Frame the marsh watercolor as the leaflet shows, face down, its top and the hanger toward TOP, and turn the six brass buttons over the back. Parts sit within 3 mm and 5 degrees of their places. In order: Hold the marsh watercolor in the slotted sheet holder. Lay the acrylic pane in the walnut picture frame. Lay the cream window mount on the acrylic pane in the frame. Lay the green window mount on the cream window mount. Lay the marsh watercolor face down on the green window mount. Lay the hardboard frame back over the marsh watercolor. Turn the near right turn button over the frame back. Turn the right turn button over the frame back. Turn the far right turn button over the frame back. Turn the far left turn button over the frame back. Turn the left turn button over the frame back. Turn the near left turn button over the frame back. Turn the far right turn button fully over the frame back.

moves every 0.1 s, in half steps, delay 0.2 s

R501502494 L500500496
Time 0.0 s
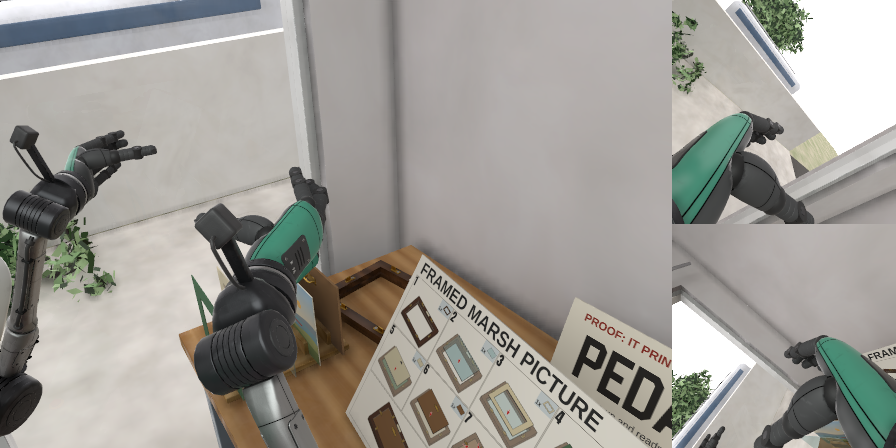C528 R472563389446498584583486553096t515488623i521606624m504606625r487607622l472604602e504642294 L410571471572495569569498428096t515512623i521394624m504394625r487393622l472396602e357649408

hold
Li501500500r500511501l500502501
Li502500500m501500500r500542494l502524507
Li502500500m502500500r502563467l506554496
Lr503550448l507561468
Ll505538455
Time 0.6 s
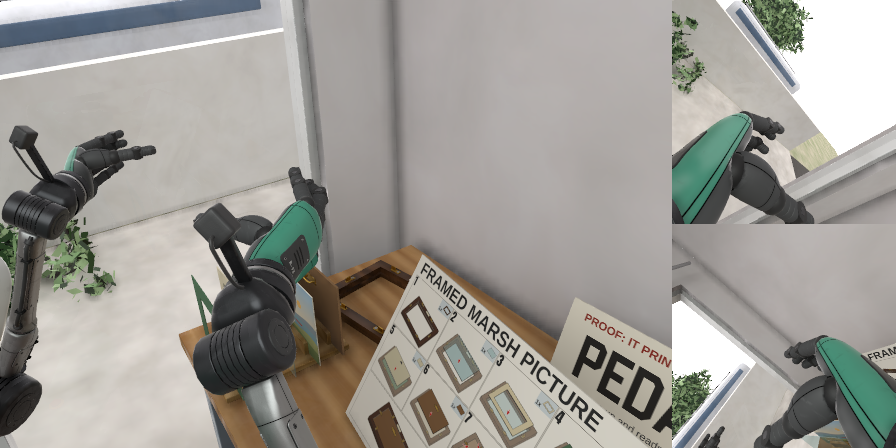C528 R472563389446498584583487553096t515488623i521606624m504606625r487607622l472604602e504642294 L410571470572496569569498428096t515512623i523395624m505394625r487424620l473412608e357649408

Ll501510465
Ll500500486
Lr500499495l501500495
Ll500499497
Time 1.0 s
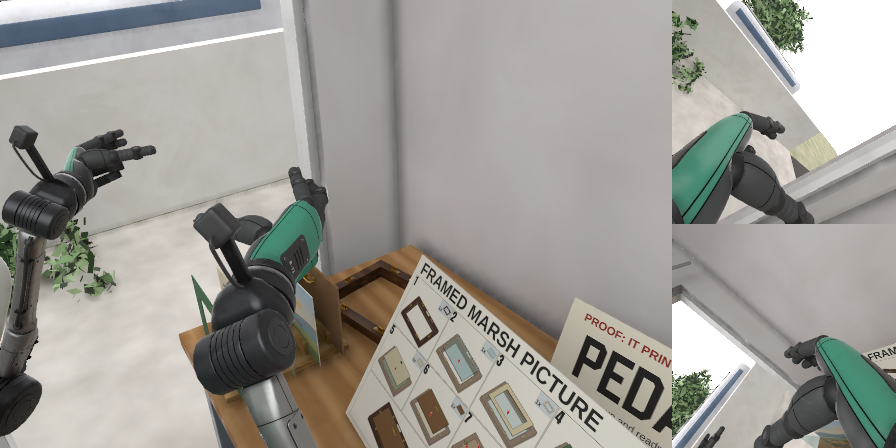C528 R472563389446498584583487553096t515488623i521606624m504606625r487607622l472604602e504642294 L410571470572496569569498428096t515512623i523394624m506394625r490461571l478462564e357649408

Ri501500500r500489501l500498501 Lr500500498l501500499
Ri502500500m501500500r500458494l502476507 Lr500500499l500499499
Ri502500500m502500500r502437467l506446496
Rm502500500r503450448l507439468
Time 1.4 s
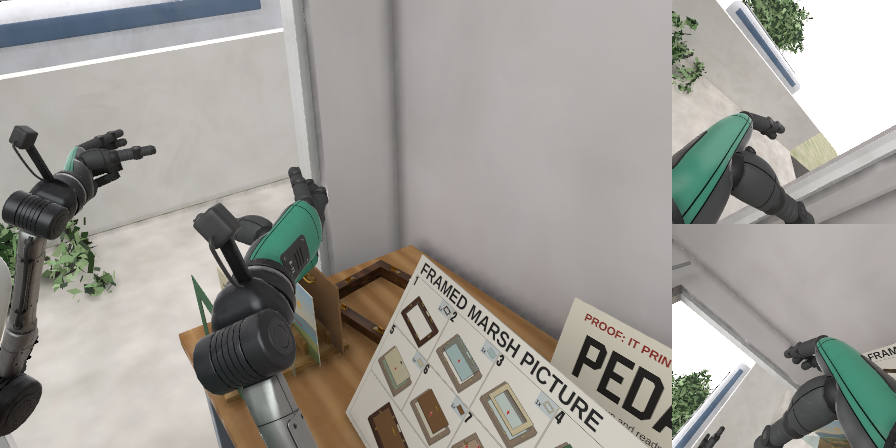C528 R472563389446498584583487553096t515488623i521606624m504606625r487604622l472604603e504642294 L410571470572496569569498428096t515512623i523394624m506394625r490460567l479461560e357649408

Rl505462455
Rl501490465
Rl500500486
Rr500501495l500501494
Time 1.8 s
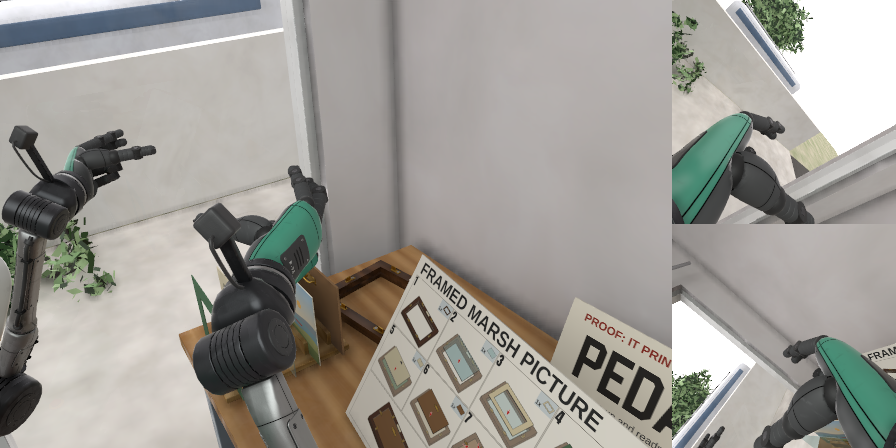C528 R472563389446498584583487553096t515488623i523606624m506606625r490539572l479537570e504642294 L410571470572496569569498428096t515512623i523394624m506394625r490460566l479461560e357649408

R501498494e503486517 L501494494e508506490
R500486493r500500498e509466506 L501482494502500499500e536506478
R501470490502500499500r500500499e512444497 L500466493e554496466
R503458489e508432495 L499454491e559480463
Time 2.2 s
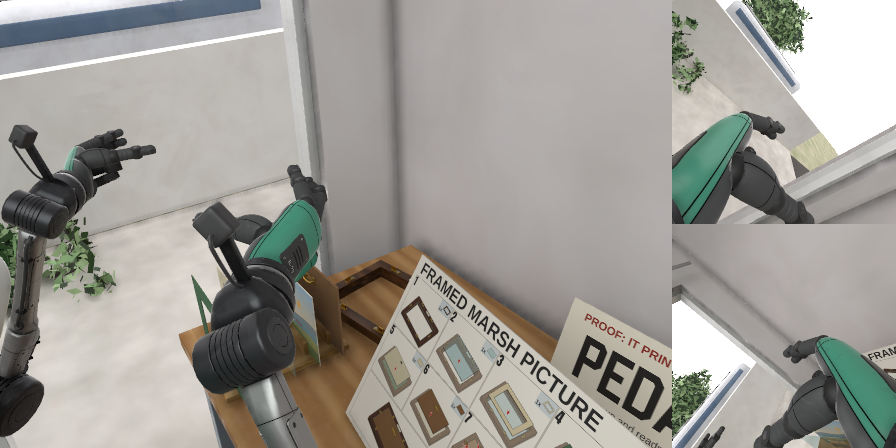C528 R472563389446498584583487554096t515488623i523606624m506606625r490540567l479539560e505641294 L409570470572496569569498428096t515512623i523394624m506394625r490460566l479461560e358650408

R504448491e507424500 L500446493e559466466
R503446493e506424506 L501444494e551458468
R501450494e503430508 L502450496e540456470
R504458495e498438508 L502454496e529458470
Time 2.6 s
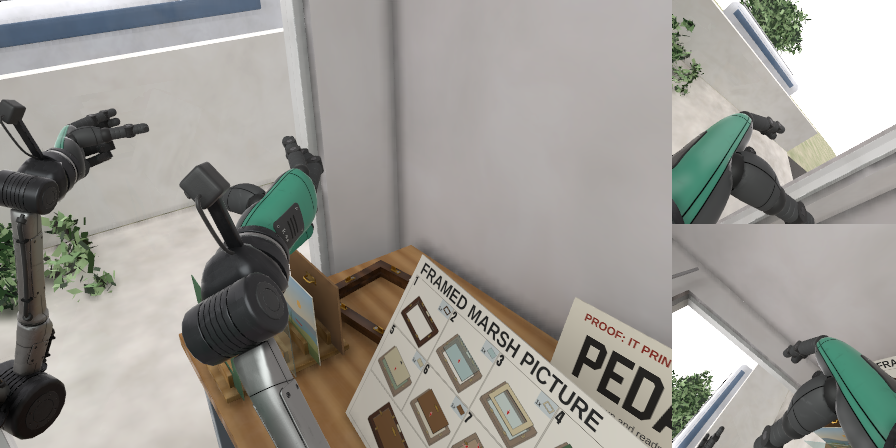C528 R472553388446498584583486553096t515488623i523606624m506606625r490540566l479539560e507629289 L409560470572495569569498427096t515512623i523394624m506394625r490460566l479461560e371645402

R504460495e496442509 L502458496e524458471
R504458495e497442514 L502456496e524454474
R504458495e497442514 L502456496e523454476
R504458495e496444517 L502456496e524452478
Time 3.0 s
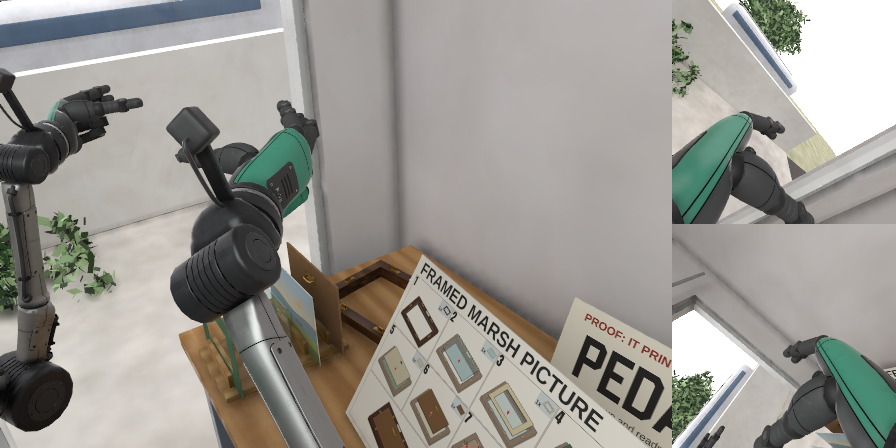C528 R472543388446498584583486554096t515488623i523606624m506606625r490540566l479539560e507616285 L409551470572495569569498428096t515512623i523394624m506394625r490460566l479461560e379636396

R506460494e497446518 L502458496e526452477
R506462494e497448518 L505458497e524452478
R504464495e497448518 L503462498e523452476
R504464495e497448518 L502462496e525450473
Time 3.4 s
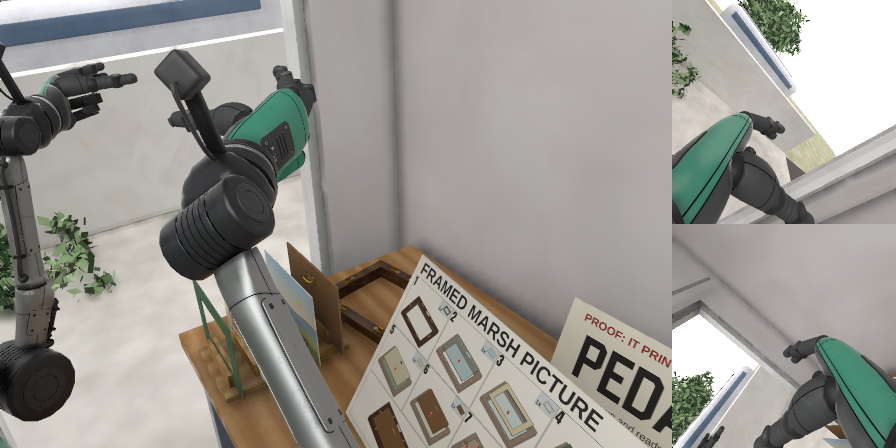C528 R472535388446498584583486554096t515488623i523606624m506606625r490540566l479539560e507605282 L409543470572495569569498427096t515512623i523394624m506394625r490460566l479461560e386626391

R504470495e495454515 L502470496e527452467
R506484494e496466517 L502482496e528462469
Le523480481
L504502495
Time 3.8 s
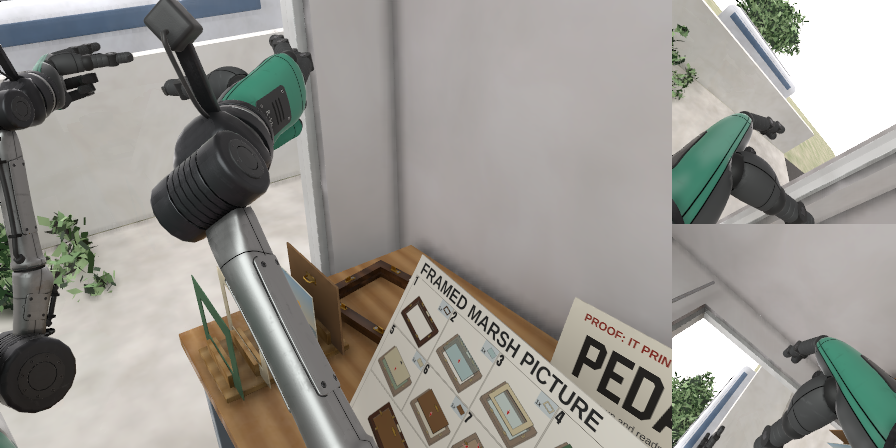C528 R472527389446498584583486554096t515488623i523606624m506606625r490540566l479539560e506595279 L410535470572495569569498427096t515512623i523394624m506394625r490460566l479461560e392617384

hold
hold
hold
hold
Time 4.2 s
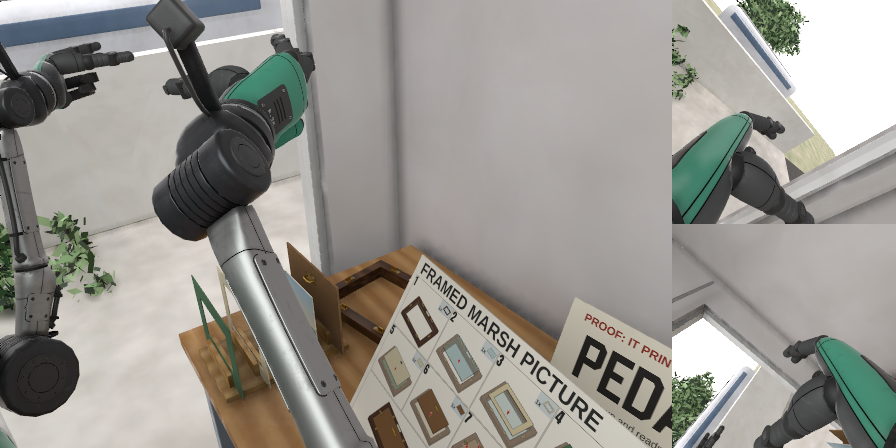C528 R472527389446498584583486554096t515488623i523606624m506606625r490540566l479539560e506593278 L410535471572495569569498428096t515512623i523394624m506394625r490460566l479461560e396614379

Re504486526
Re511474514
Ri500498501e515464509 Li500502501
R503506493500496507500t500506501i500491501m500494500 L508494495505500504500t500494501i500509501m500506500e480502522
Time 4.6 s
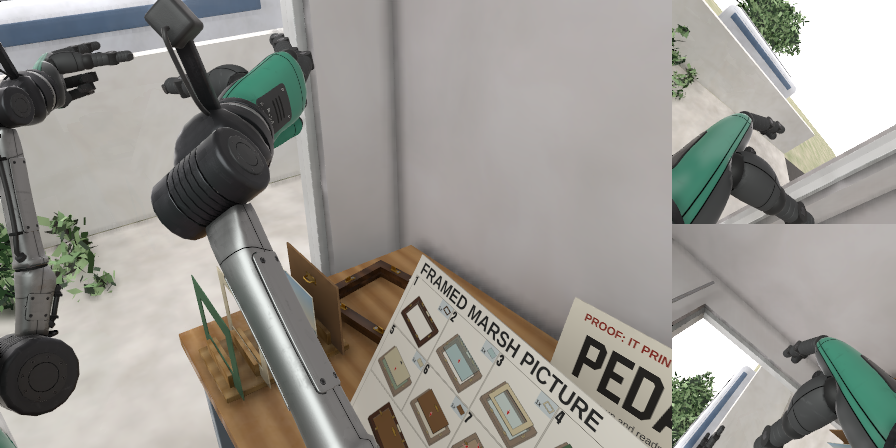C528 R472527389446498584583486554096t515488623i523606624m506606625r490540566l479539560e506593277 L410534471572495569569498428096t515512623i523394624m506394625r490460566l479461560e396614380

R500510496498492515500t500511501i500486501m500488500 L518486496511504510500t500489501i500514501m500512500e461506536
R496518500498480534500t500512501i501488500m500488500e495514529 L540474496520508521500t500488501i501512500m500512500e428508559
R489528502496468554500t500513500i501490500m500488500e489528528 L564464498532512532500t500487500i501510500m500512500e397502580
R490530499498460572500t500512500i500489500m500488500e481540523 L588460495542516542500t500488500i500511500m500512500e383490589
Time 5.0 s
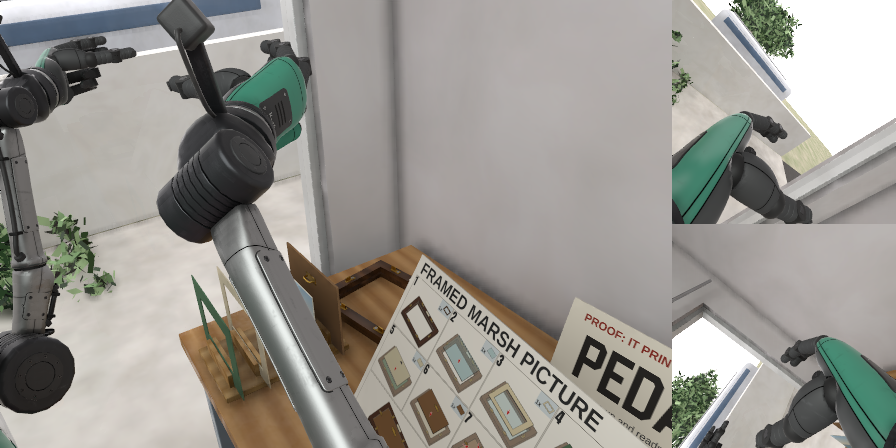C528 R472528389444496583582490556089t515494624i523596626m506600625r490540566l479539560e508589274 L411533470573495568568502427089t515506624i523404626m506400625r490460566l479461560e393615382

R496524493498458584500t500513500i500489500m500488500e475550525 L607464490549520549500t500487500i500511500m500512500e402478577
R508514486501460589500t500513500i500489500m500488500 L620476482552522550500t500487500i500511500m500512500e429470560
R521508480503462592500t500511500i500488500m500488500 L626490476552522550500t500489500i500512500m500512500e448468549
R535502476507464595500t500510500i500488500m500488500 L629508472549522549500t500490500i500512500m500512500e455466545
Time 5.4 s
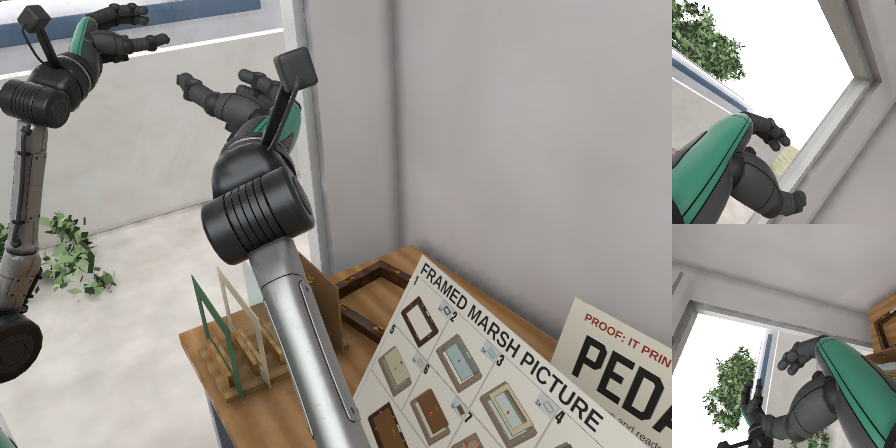C528 R469531389433463565557531576055t515511624i524580626m506583625r490540566l479539560e505595272 L431525470581500558552545427055t515488624i524420626m506418625r490460566l479461560e375613397

R547498473508468596500t500509500i500494500m500493500 L626522471544522548500t500491500i500506500m500507500e463460542
R560500472510472595500t500503500i500496500m500495500 L621542472538520547500t500497500i500504500m500505500e468460539
R572502472511474594500t500503500m500497500 L617558472535520544500t500497500m500503500
R581508471512478591500i500498499e446558531 L612574473529520543500i500503499
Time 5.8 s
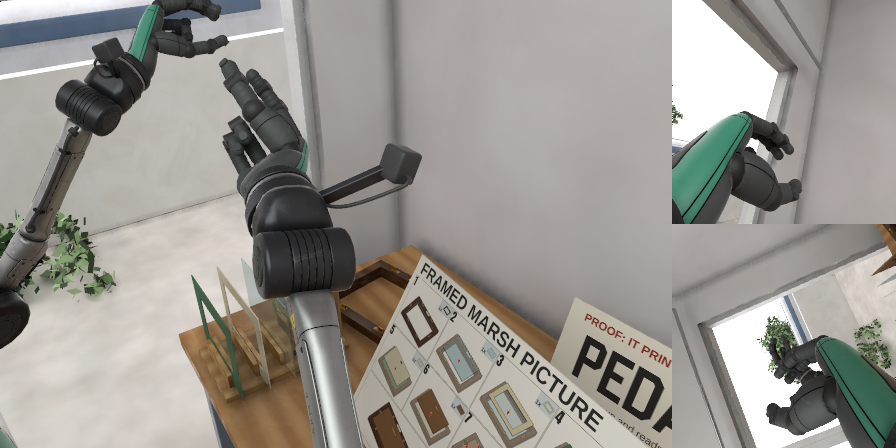C528 R477529385459423549508550586030t515524624i524568626m506570625r490540566l479539560e498605270 L456528465587512548521579442030t515476624i524432626m506430625r490460566l479461560e369607405

R590512470514480590500t500508499i499496499m500496499r500500498l500501498e451548528 L606582474525518544500t501492499i499504499m500504499r500500498l500500498
R594520470514484590500t500501500i500499500m500499500r499500500l500501500e463532516 L599592474520516544500t500499500i500501500m500501500r499500500l500500499
R598530468515486589500t500501500i500501500r500500501e483514499 L593600471517516543500t499500500i500498500r500500501l500500501
R595536467514488583500t500498500r500500501e510490478 L584606469512514542500t499502500r500500501l500500501
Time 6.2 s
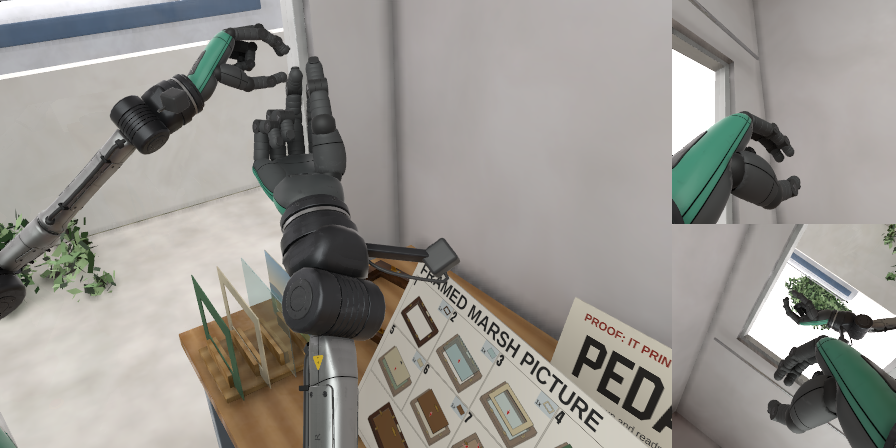C528 R495530380508408539466534587022t515528624i523565625m506566625r490540565l478539559e486617271 L478543461586530542489590458022t516472624i523436625m506434625r490460565l479461559e367600410

R589542468515490578500t500499500e536466459 L578610466509514544500
R582542468517492572500l501499500e544456456 L573612462507512545500
R578548470514494569500e537460465 L566614459506510548500
R576556471515494570500e526472477 L559618454505510549500
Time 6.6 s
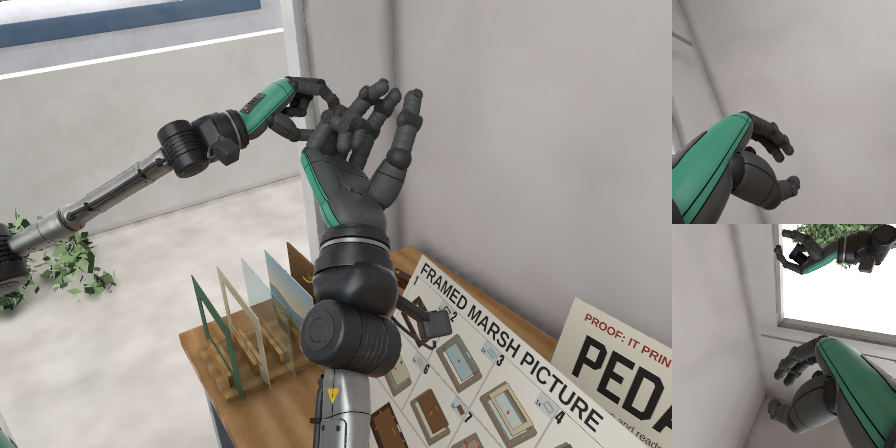C528 R514536374555423534448501586024t515527624i524566625m506566625r490540566l478540560e484619266 L494565456577552537459585468025t515473624i524433625m506434625r490460566l478461560e370593414

R577566469517494577500e517480485 L551618449504508552500
R576576467517496581500 L541618444504506556500
R570580466518496583500 L534616437506504560500
R562584464519498584500 L520612433510500565500
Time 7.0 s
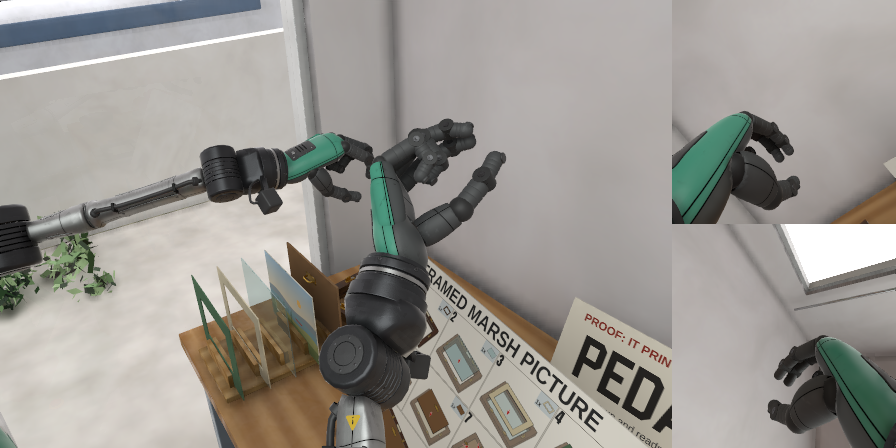C528 R531548369585457530453465581025t515527624i524566625m506566625r490540566l479539560e486614257 L505590448557574535431567473025t515473624i524433625m506434625r490460566l478461560e377586415

R554590462522500585500 L507606428513496570500
R542594462521502586500 L492588430517492572500
R532596464521504586500 L479568433522488569500
R518594465519506587500 L475540448521486557500
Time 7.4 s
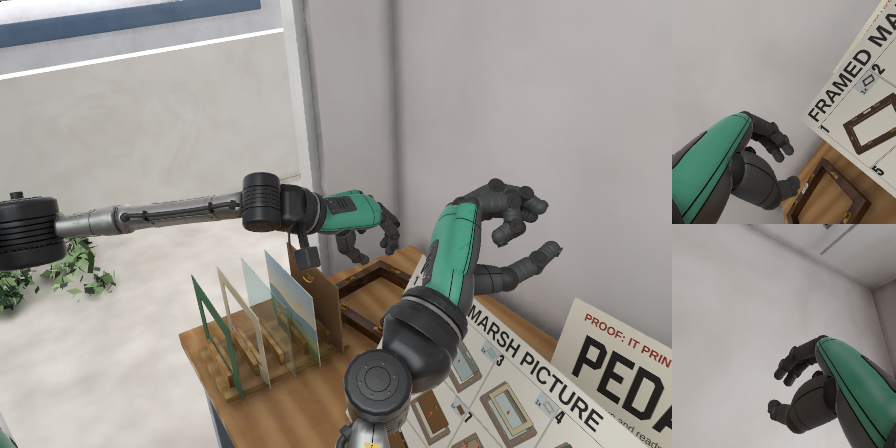C528 R544567363595507529482435574025t515527624i524566625m506566625r490540566l479539560e484614252 L507613435519589541408531475025t515473624i524433625m506434625r490460566l478461560e390581411

R506596464520508589500e495512515 L478518464517488539500e533480482
R490592464518510590500e493514519 L487504482511492521500
R476590465518514590500e490520525 L493500493
R462580465515516589500e489522535
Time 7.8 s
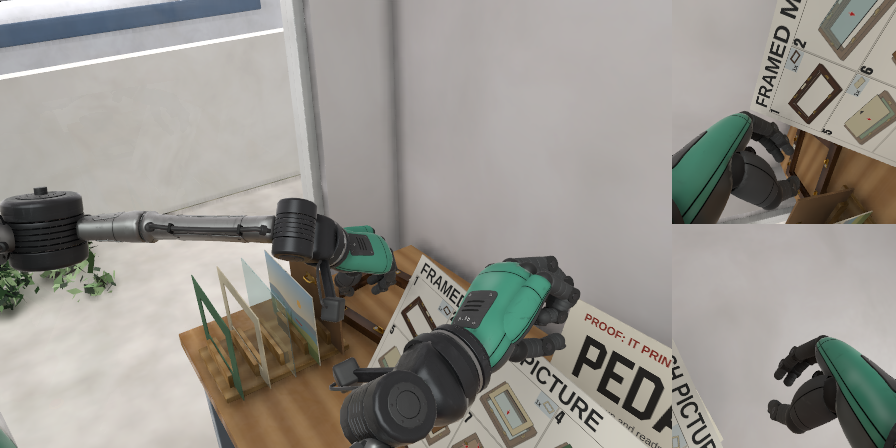C528 R547586358580552530522427565025t515527624i524566625m506566625r490540566l479539560e481615250 L501620427486584552405502470025t515473624i524433625m506434625r490460566l478461560e402577404

R451572462511518590500
R441558461507516583500
R436544462501516574500
R434532461497518568500e516504533
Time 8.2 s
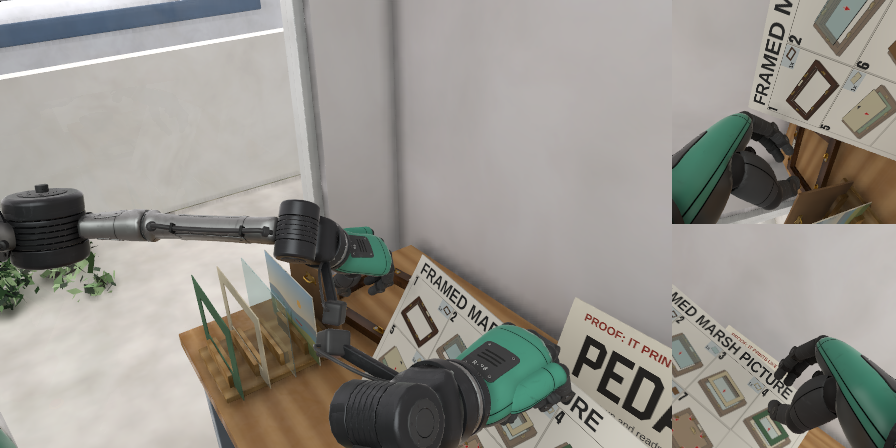C528 R536605350532589532573455552025t515527624i524566625m506566625r490540566l479539560e476619252 L500620427482582554405500468025t515473624i524433625m506434625r490460566l478461560e403576404

R432522460492518564500e523498530
R444514462491516550500
R458508470492512536500
R478504480494506520500
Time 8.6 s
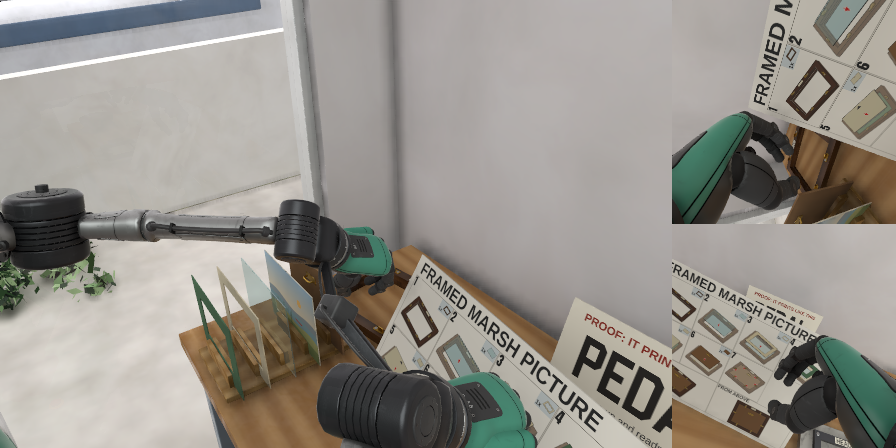C528 R523611344497596529590490543025t515527624i524566625m506566625r490540566l479539560e474622255 L500620427482583553405500468025t515473624i524433625m506434625r490460566l478461560e403576404

hold
R501502494
R500502496500500500500
R500502496
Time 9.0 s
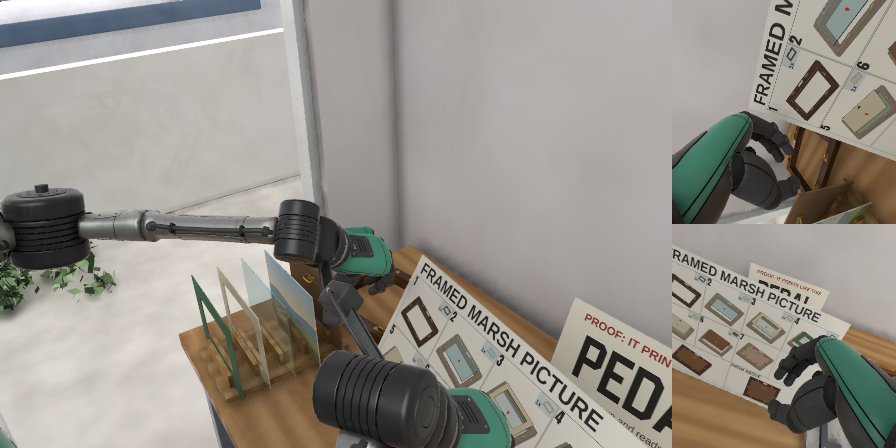C528 R516612340482595526592507538025t515527624i524566625m506566625r490540566l479539560e475622257 L500620427482583553405500468025t515473624i524433625m506434625r490460566l478461560e403576404

hold
hold
R503504493 L501502494
R502506492 L502504492
hold
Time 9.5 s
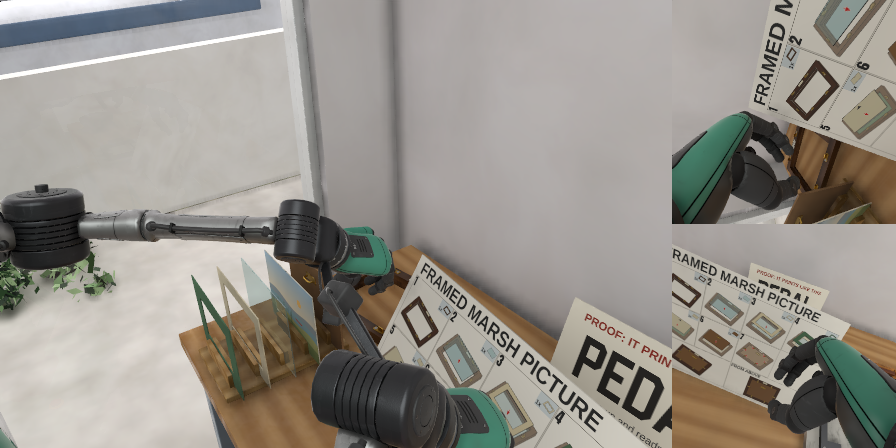C528 R516612340482595526592507538025t515527624i524566625m506566625r490540566l479539560e475622257 L500620427482583553405500468025t515473624i524433625m506434625r490460566l478461560e403576404

hold
hold
B501501501
B506505505
B514512512
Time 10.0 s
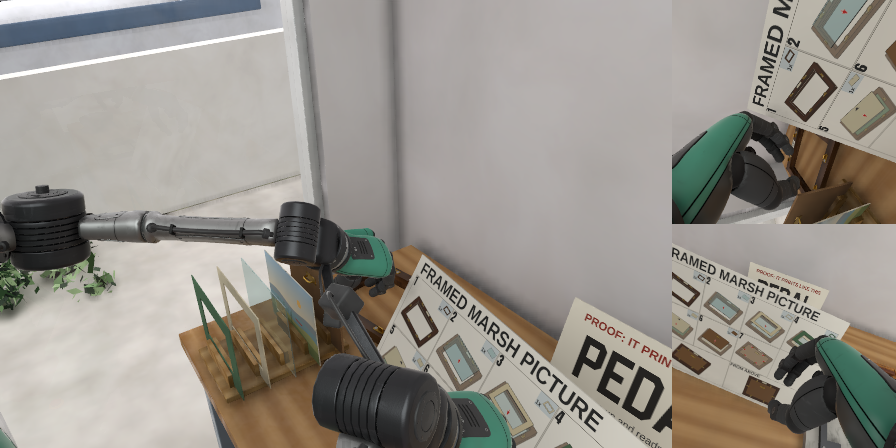C528 R516612340482595526592507538025t515527624i524566625m506566625r490540566l479539560e474622257 L501620426482583554405500468025t515473624i524433625m506434625r490460566l478461560e404576403

B522519520
B529525526
L499506510 B534529530
B536531534
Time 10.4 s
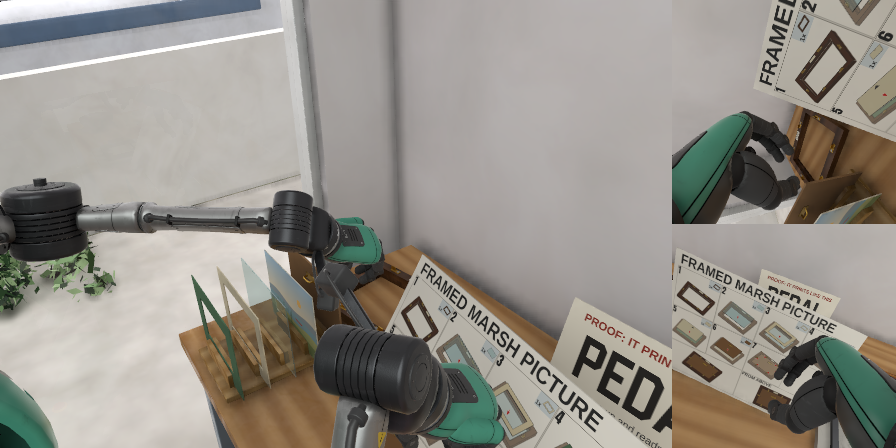C528 R515612348482595526591506541025t515527624i524566625m506566625r490540566l479539560e476622266 L497619434480582553406500466025t515473624i524433625m506434625r490460566l478461560e401576410

R505502502 B536531535
B536531533
B534527528
B528524524
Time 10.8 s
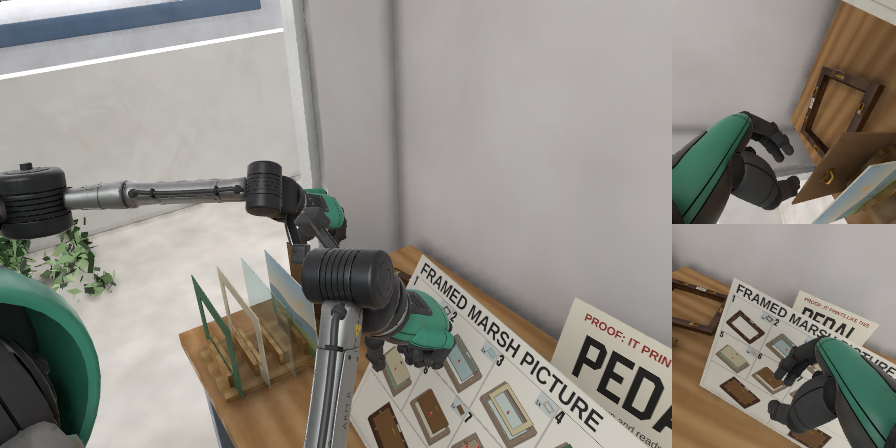C528 R509612381479595524586506550025t515527624i524566625m506566625r490540566l479539560e480622294 L482619465475582551410500456025t515473624i524433625m506434625r490460566l478461560e391576428

B521518518
B511512512
hold
hold
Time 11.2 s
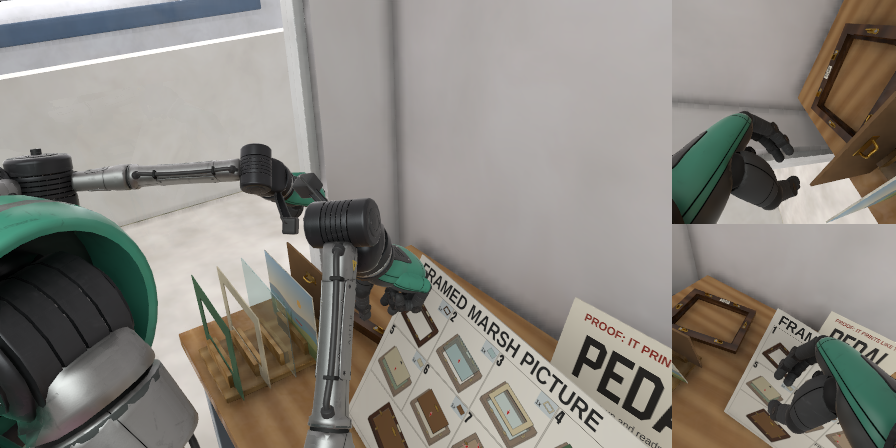C528 R505612405478595521583507556025t515527624i524566625m506566625r490540566l479539560e482622315 L472621487472583548413500450025t515473624i524433625m506434625r490460566l478461560e381576444

hold
hold
hold
hold
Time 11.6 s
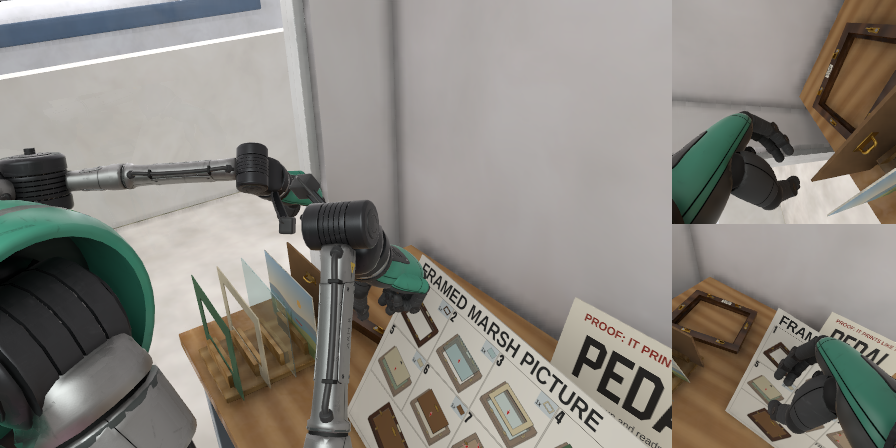C528 R506613403477595522583507556025t515527624i524566625m506566625r490540566l479539560e481622317 L473620485471582549413500450025t515473624i524433625m506434625r490460566l478461560e380576445

hold
hold
hold
hold
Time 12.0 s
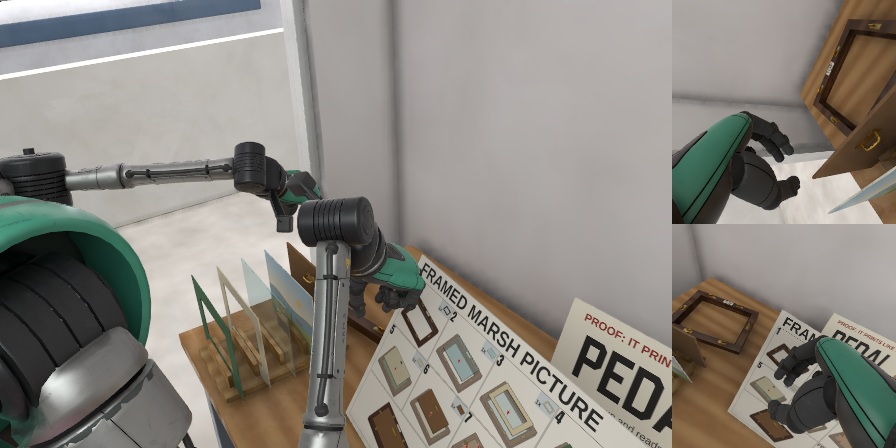C528 R504612404478595522583507556025t515527624i524566625m506566625r490540566l479539560e481622317 L472620486472583549413500450025t515473624i524433625m506434625r490460566l478461560e380576446

E499501
E484513
E457533
E431553
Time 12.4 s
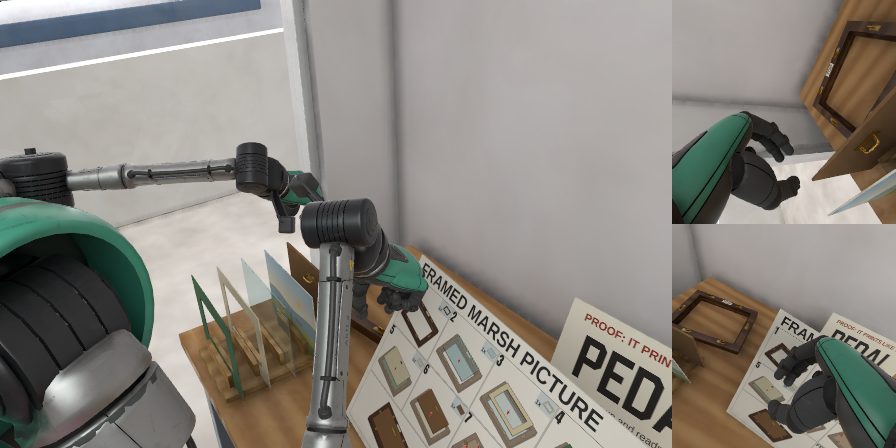C528 R505613404477595522583507556025t515527624i524566625m506566625r490540566l479539560e481622317 L472620486472582549413500450025t515473624i524433625m506434625r490460566l478461560e380576445

E421560
E435549
hold
hold
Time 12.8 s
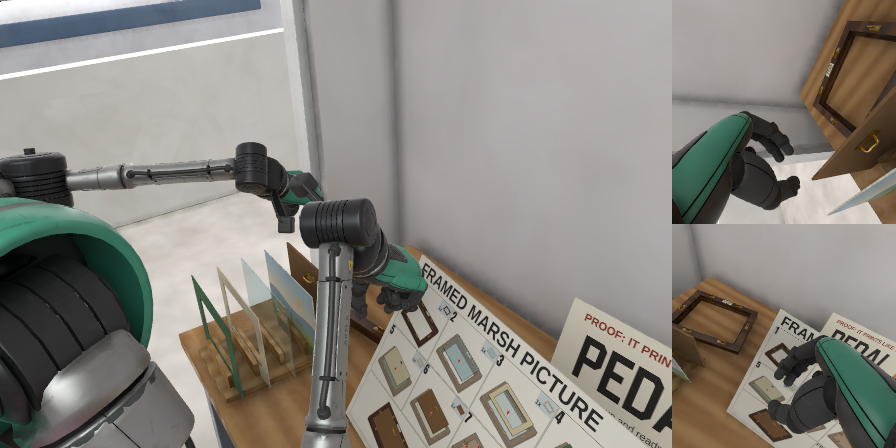C528 R505613404477595522583507556025t515527624i524566625m506566625r490540566l479539560e481622317 L472620486472582549413500450025t515473624i524433625m506434625r490460566l478461560e380576445

hold
hold
hold
hold
hold
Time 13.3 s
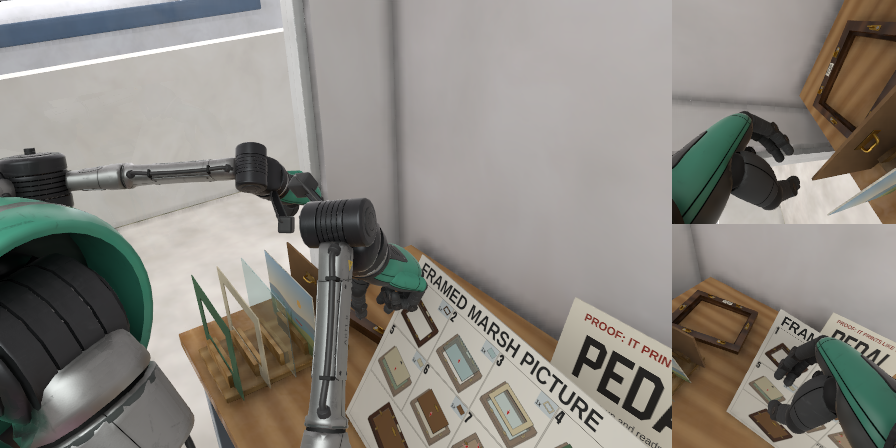C528 R505612404477595522583507556025t515527624i524566625m506566625r490540566l479539560e481622317 L472620486472582549413500450025t515473624i524433625m506434625r490460566l478461560e380576445

L498506501
L495516504
L492534507500498500500
L489546509
L488556510
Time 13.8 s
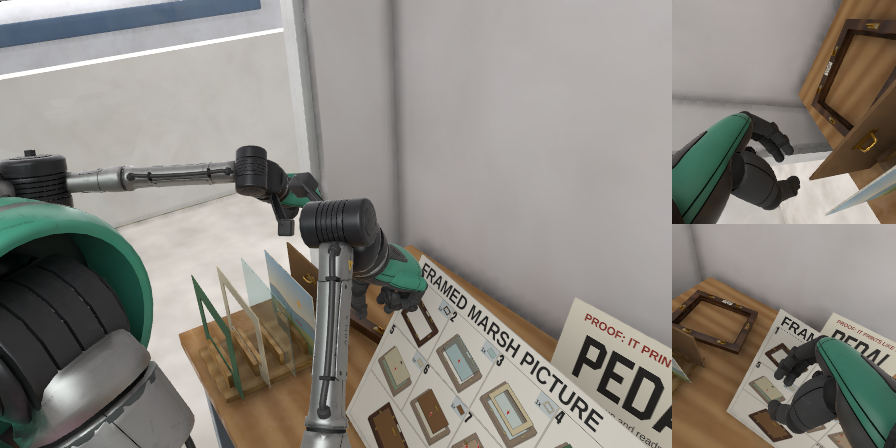C528 R505612404477595522583507556025t515527624i524566625m506566625r490540566l479539560e481622317 L472622486471582549413500450025t515473624i524433625m506434625r490460566l478461560e380577445

L489556512t500498500i500501500m500503500
L492552509502500499500t500496500i500504500m500505500
L494544508t500496500m500505500
L495532507t500496500i500504500m500505500
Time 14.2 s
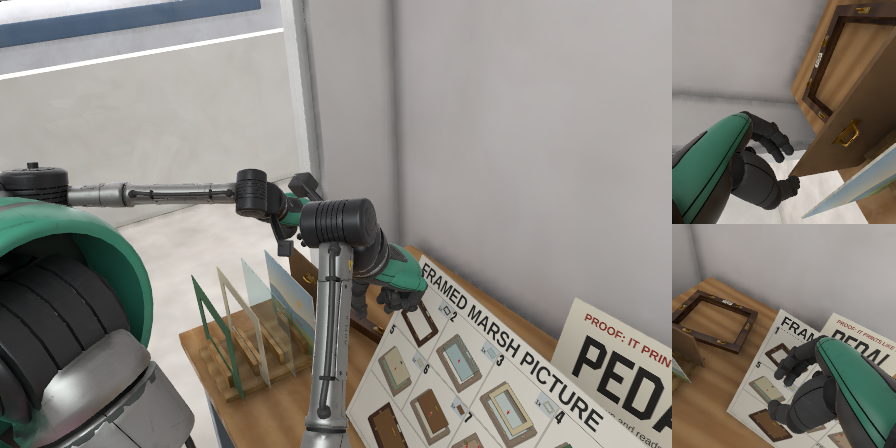C528 R505612404477595522583507556025t515527624i524566625m506566625r490540566l479539560e481622317 L469633489471582549414500449023t515472624i524434625m506435625r490460566l478461560e378582445

L498520504t500497500i500504500m500505500
Lt500497501m500505500
Lt500497500i500504500m500505499
Lt500496500i500504500m500505500
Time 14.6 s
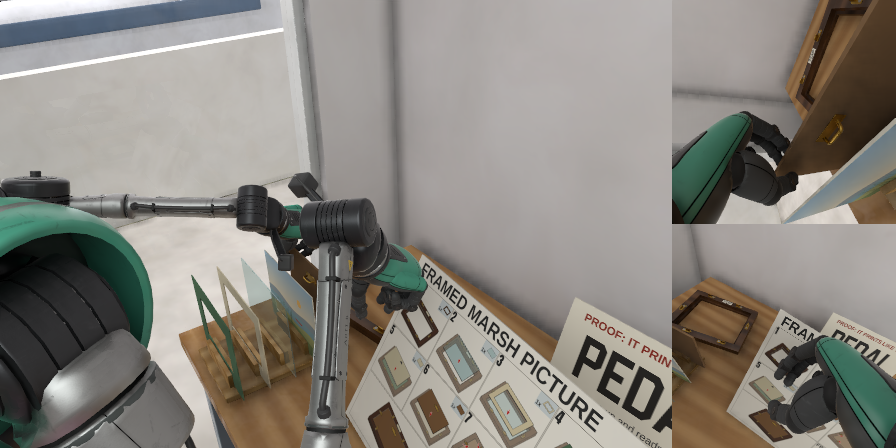C528 R505612404477595522583507556025t515527624i524566625m506566625r490540566l479539560e481622317 L469639490471582549414500449012t515468624i524439625m506442626r490460566l478461560e378585444

Lt500494500i500504500m500505500
Li500504500
L498500501t500500499i500504501m501500500
L495500507t500501499i500504500
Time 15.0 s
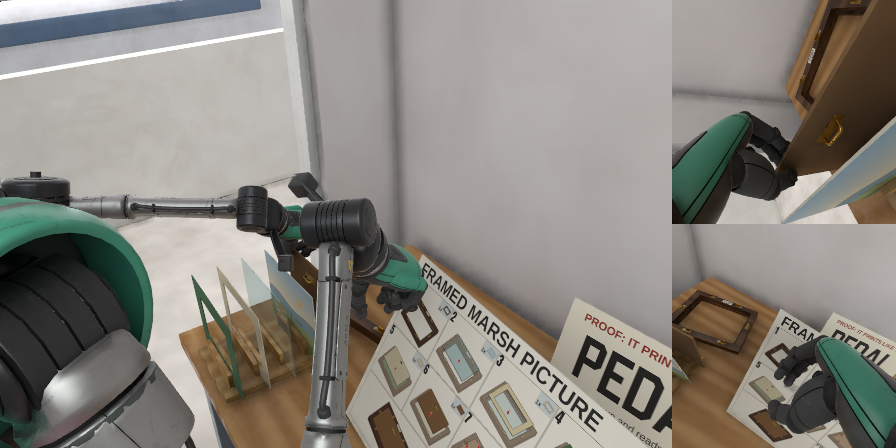C528 R505612404477595522583507556025t515527624i524566625m506566625r490540566l479539560e481622317 L469639490472582549414500449004t515464625i524444625m506447626r490460566l478461560e378585443

L492500512t500495499i500500499m500502499
L487500522t501489498i499502498m499505498r500500498l501500499
L483500530t501484496i499504498m499507497r500500497l501500497
L479498537t501484495i498506498m499509496r500500497e488490510
